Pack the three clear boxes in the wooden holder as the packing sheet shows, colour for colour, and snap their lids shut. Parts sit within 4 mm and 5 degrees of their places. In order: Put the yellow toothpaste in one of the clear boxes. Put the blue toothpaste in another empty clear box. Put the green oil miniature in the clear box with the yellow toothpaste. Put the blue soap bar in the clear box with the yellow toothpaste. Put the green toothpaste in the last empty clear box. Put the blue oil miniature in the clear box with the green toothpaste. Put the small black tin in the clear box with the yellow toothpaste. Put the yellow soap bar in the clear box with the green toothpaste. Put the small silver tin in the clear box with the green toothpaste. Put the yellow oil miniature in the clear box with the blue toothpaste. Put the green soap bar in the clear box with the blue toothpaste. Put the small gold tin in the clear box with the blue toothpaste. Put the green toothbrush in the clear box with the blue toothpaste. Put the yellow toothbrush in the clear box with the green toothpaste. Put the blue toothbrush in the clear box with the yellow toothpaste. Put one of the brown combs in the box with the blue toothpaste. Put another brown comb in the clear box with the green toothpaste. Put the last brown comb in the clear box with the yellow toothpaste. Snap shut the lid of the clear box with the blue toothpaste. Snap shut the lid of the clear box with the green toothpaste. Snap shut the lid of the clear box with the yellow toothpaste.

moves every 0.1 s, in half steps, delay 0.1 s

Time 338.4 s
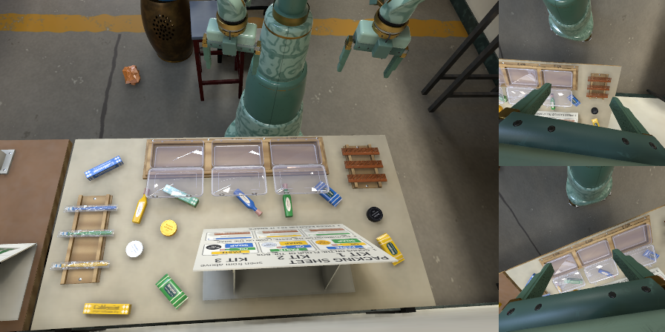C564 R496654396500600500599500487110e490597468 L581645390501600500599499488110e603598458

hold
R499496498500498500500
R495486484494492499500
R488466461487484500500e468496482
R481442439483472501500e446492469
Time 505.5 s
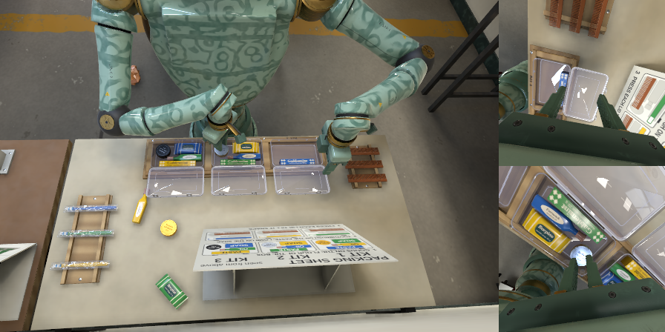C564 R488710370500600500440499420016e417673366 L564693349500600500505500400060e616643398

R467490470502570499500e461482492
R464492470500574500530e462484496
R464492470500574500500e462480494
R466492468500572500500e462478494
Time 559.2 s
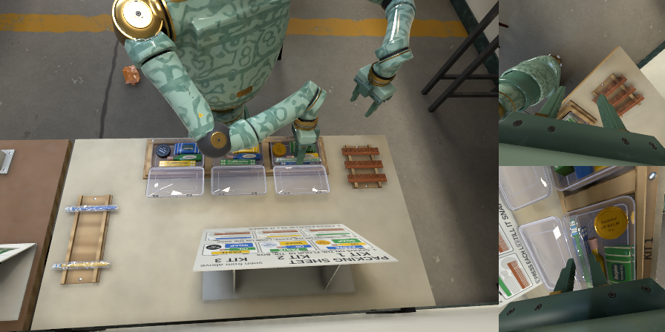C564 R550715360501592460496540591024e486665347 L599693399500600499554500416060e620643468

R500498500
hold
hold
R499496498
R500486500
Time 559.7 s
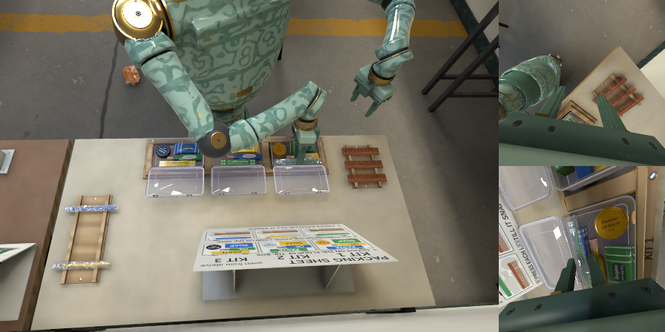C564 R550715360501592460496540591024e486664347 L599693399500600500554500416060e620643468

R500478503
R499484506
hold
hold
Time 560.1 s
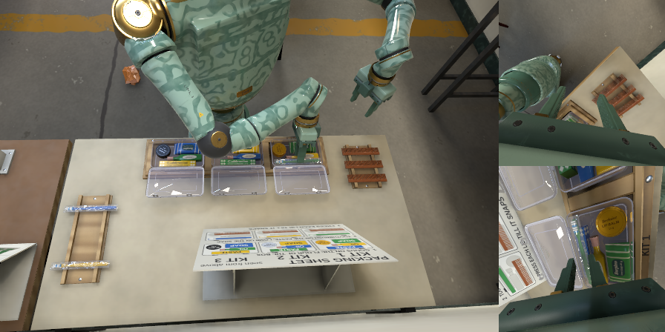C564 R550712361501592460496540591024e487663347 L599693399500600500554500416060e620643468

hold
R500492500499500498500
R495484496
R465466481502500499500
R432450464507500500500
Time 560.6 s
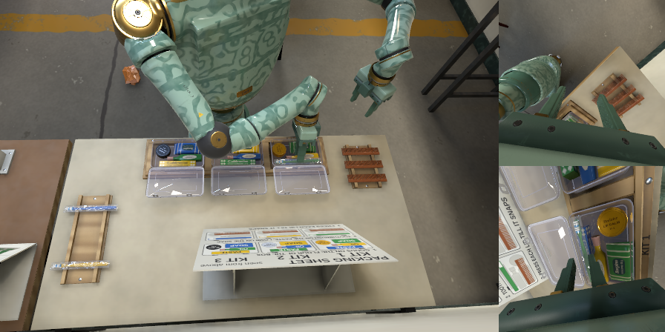C564 R547708359502592460496540591024e485661343 L599693399500600499554500416060e620643468

R411450453508500501500
R405462449507500502512e415454429
R403476449507500502500e403466439
R399486447508500501500e388486455
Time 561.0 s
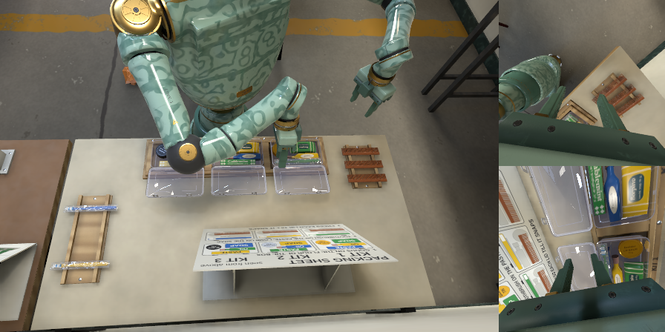C564 R531700350502593464496536593036e472654332 L599693399500600499554500416060e619643468

R397494445508502501500e380500471
R397498445507502502500e377502484
R399502447508500504500e374500496
R397502445508500504500e371494506
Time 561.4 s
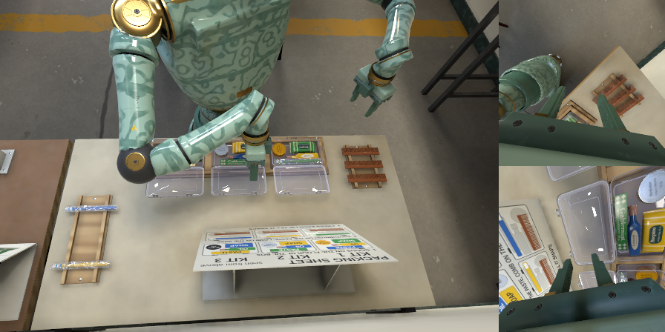C564 R507699338502596471496529596036e440653325 L599693399500600499554500416060e620643468

R397502445507500502500
R399502447507500502500
R399500447507500502500
R400500448507502502500
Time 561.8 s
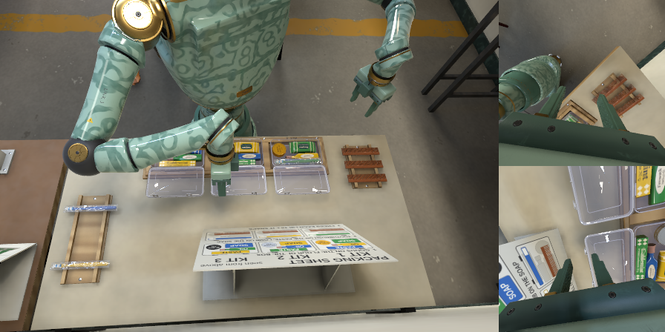C564 R485699326501597477496523597036e413649329 L599693399500600499554500416060e619643468

R400500448508502501500
R400500448507500500500
R400500448507500500500
R400500448507500502500
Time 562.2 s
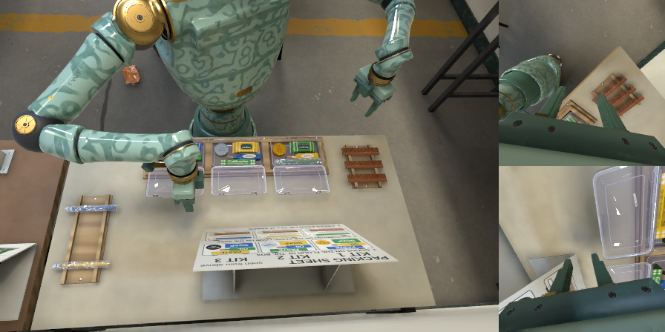C564 R464700315501598482497518598036e392637339 L599693399500600499554500416060e620643468

R403500449507500502500
R401500447508500501500
R400500448508500501500
R400500448507500500500
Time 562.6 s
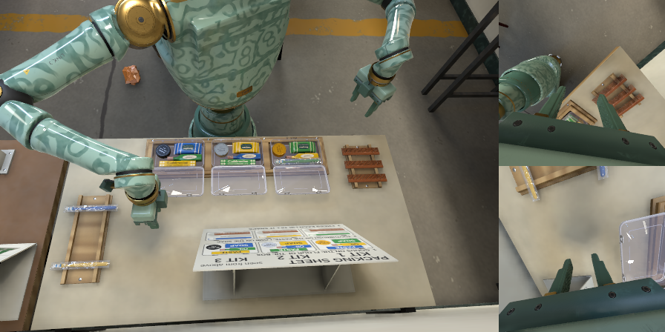C564 R442700304500599488496512599036e382626347 L599693399500600499554500416060e620643468

R401500447507498500500
R401502447508498501500
R401508447507500502500
R403514449506500501500
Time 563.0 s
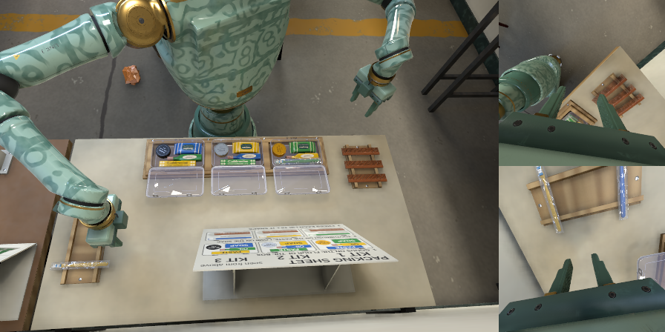C564 R424700294501600493496507600036e380621350 L599693399500600499554500416060e620643468

R404522450506500501500
R408528452508500501500
R428530462
R448526472504500502500
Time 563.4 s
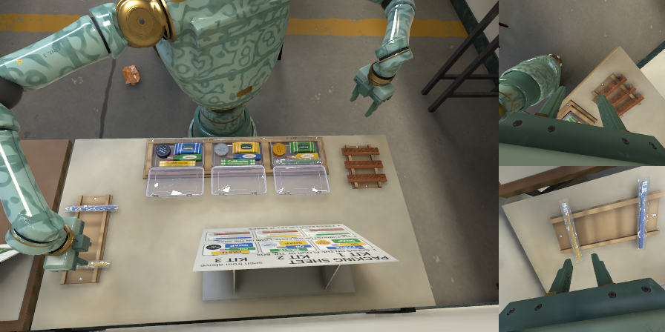C564 R402706283501600499496501600036e381625348 L599693399500600499554500416060e620643468

R467516483
R483510491
hold
hold
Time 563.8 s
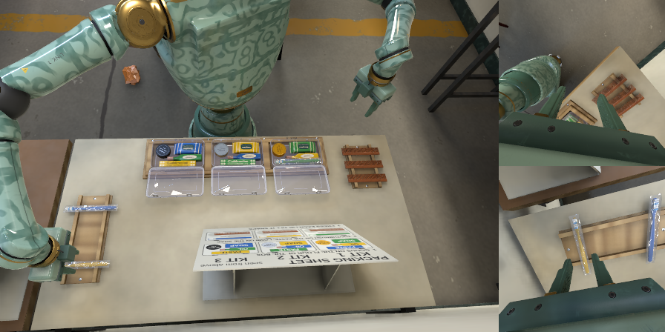C564 R397709280500600500496500600036e383628346 L599693399500600499554500416060e620643468

R500500500500500500500
hold
hold
R501498502
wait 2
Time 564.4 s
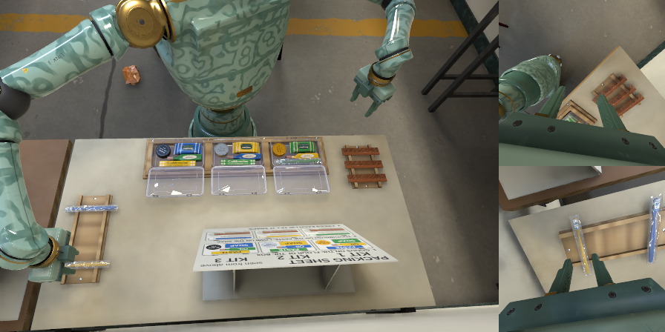C564 R397709280500600500496500600036e383628346 L599693399500600500554500416060e620643468

hold
hold
hold
R502500499
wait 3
R496542501
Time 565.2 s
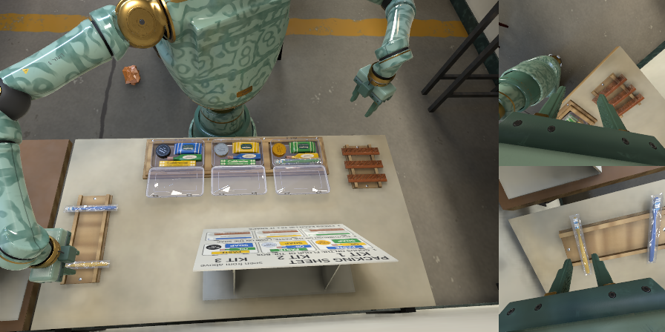C564 R397709280500600500496500600036e383628346 L599693399500600500554500416060e620643468

R494582502500502500500
R494574502
R496536501
R498512501
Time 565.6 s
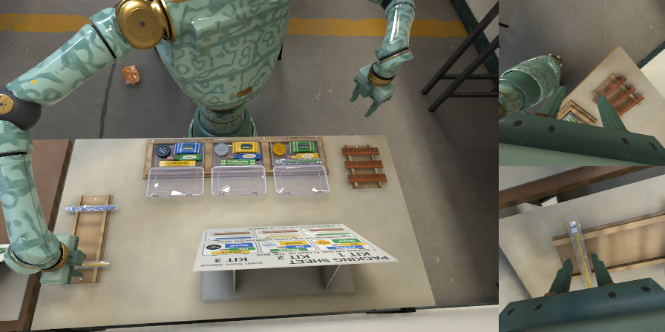C564 R396722280500600500497500600036e386634344 L599693399500600500554500416060e620643468

hold
hold
hold
R500500500500500500473
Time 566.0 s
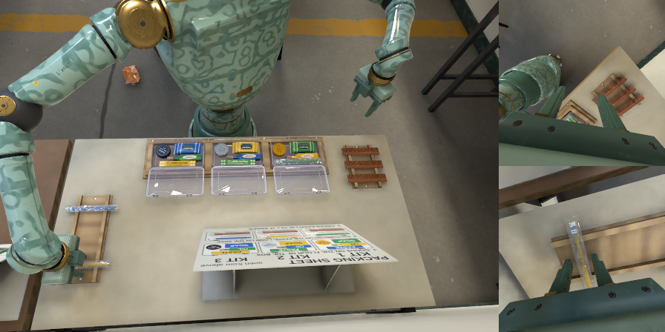C564 R396722280500600500497500600036e386635344 L599693399500600500554500416060e620643468

hold
hold
hold
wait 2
R498476501
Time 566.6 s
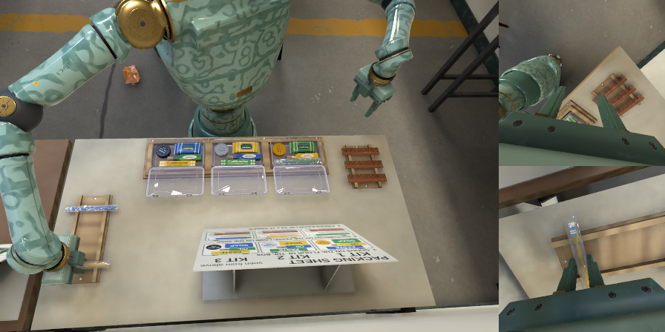C564 R396722280500600500497500600019e386635344 L599693399500600500554500416060e620643468

R504450505
R529434518497496500500
R560432532494492499500
R578438543494490499500
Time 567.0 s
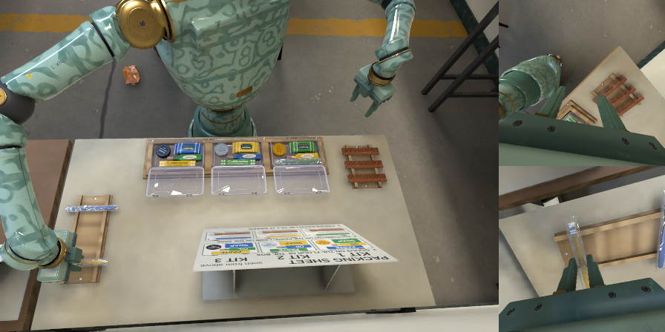C564 R400712282500600498495502600019e382626348 L599693399500600500554500416060e620643468

R586448547494490499500
R592464551494492499500
R596478553494492499500
R599488553495490496500
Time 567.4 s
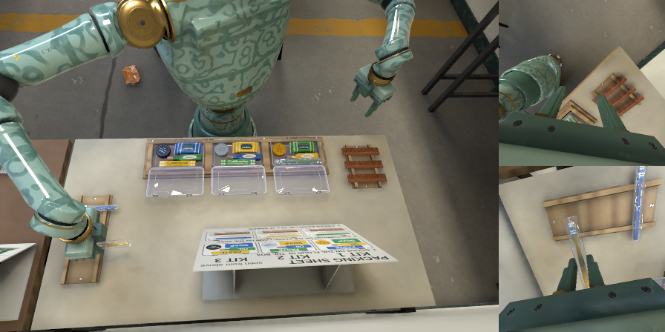C564 R419702292500600493489507599019e380621350 L599693399500600500554500416060e620643468

R600496552495490496500
R599500553493492498500
R600500552493492498500
R600498552493490498500
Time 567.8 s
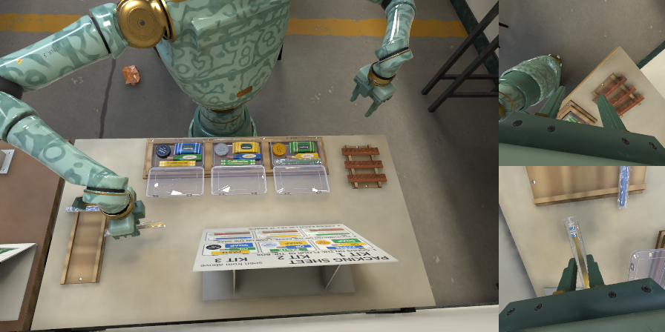C564 R441702303502599488482512598019e382627347 L599693399500600500554500416060e620643468

R599498553493490498500e537548466
R599498553493492498500e546550462
R599498553493492498500
R599500553493490498500
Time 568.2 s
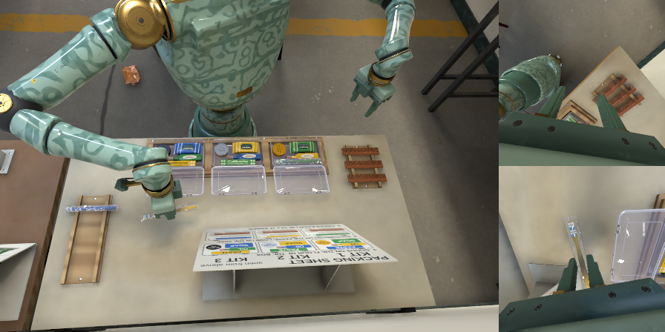C564 R462701314504599483476517596019e392638339 L599693399500600500554500416060e620643468

R599500553493490498500
R599500550495490496500
R599498550495492496500
R599498553493492498500
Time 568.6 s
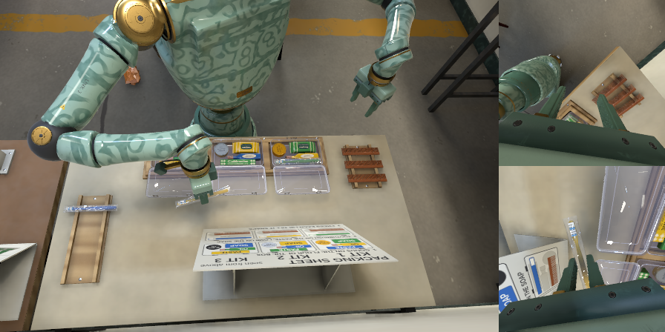C564 R483701325507598479469522593019e410650331 L599693399500600500554500416060e620643468

R600498555493490498500
R599498553495490496500
R599498553495492496500
R599498553494492495500
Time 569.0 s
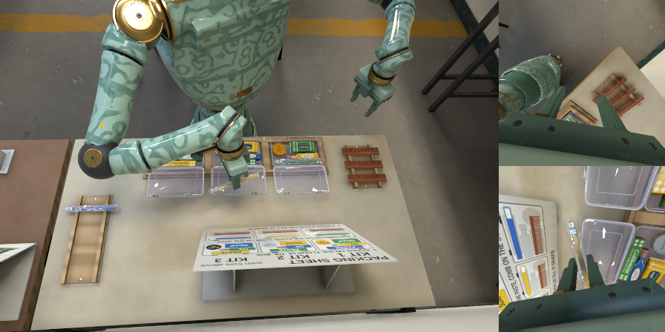C564 R505701336510596475464527589019e434657327 L599693399500600500554500416060e620643468

R599498553494490495500e613518509
R599498553495490496500e612516518
R599498553495492496500e609512524
R600498555494490495500e606510533
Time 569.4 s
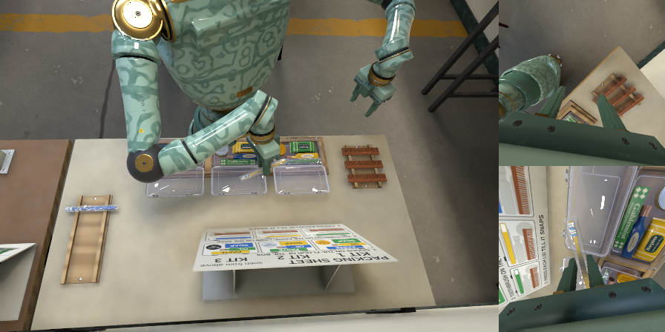C564 R526701347513595471459532585019e459660330 L599693399500600500554500416060e620643468

R599498553494490495500e599508540
R599500553494490495500e592508548
R599502553494490495500e590508555
R597506554495490494500e583506560
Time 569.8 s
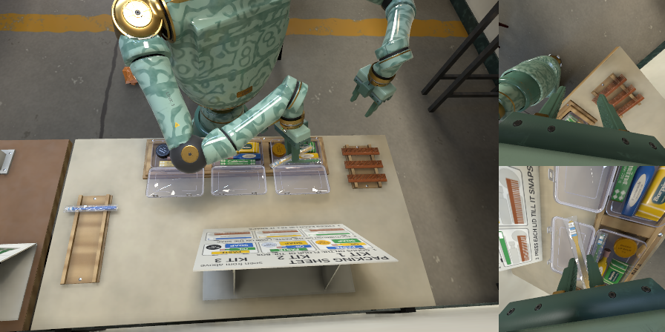C564 R548701358518593467454537581019e480661340 L599693399500600500554500416060e620643468

R592506551496492495500e573502560
R557502532498494497500
hold
R499500498500500497500
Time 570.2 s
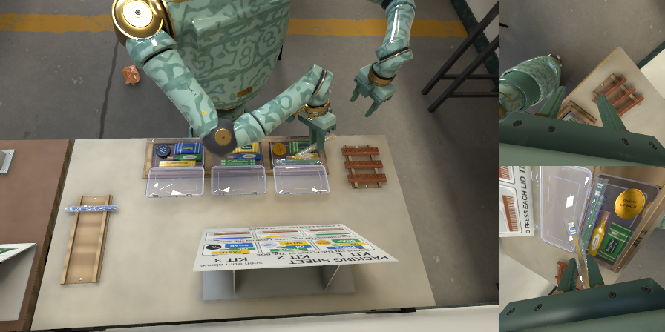C564 R563702367521591465451540577019e490661348 L599693399500600499554500416060e620643468

hold
hold
hold
B497500493
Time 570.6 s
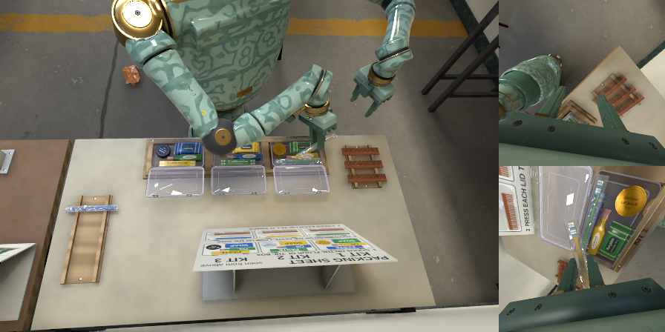C564 R563702366522591466451541577019e490661348 L599693399500600499554500416060e620643468

B492499480
B487498465
B483497452
B479497441
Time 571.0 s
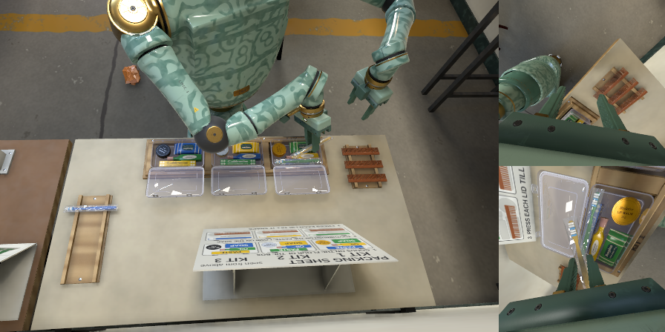C564 R555702364519591464457541581019e478661352 L593693394500600499547500412060e618643459

B475497433
B474497428
B473497426
B473497428
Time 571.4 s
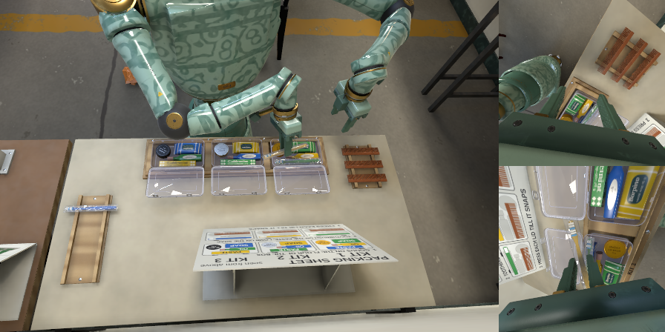C564 R531702360512591461474541588019e452661364 L575693382500600500529500404060e612643440

B475497433
B479498441
B483498452
B487498466
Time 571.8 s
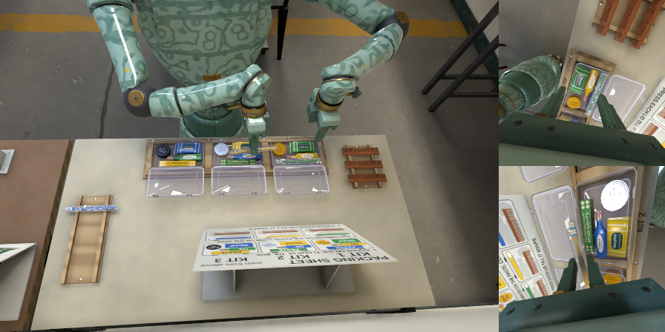C564 R509702361504591459491541591019e434661378 L556693374500600500510500401060e605643425

B493499481
hold
hold
hold
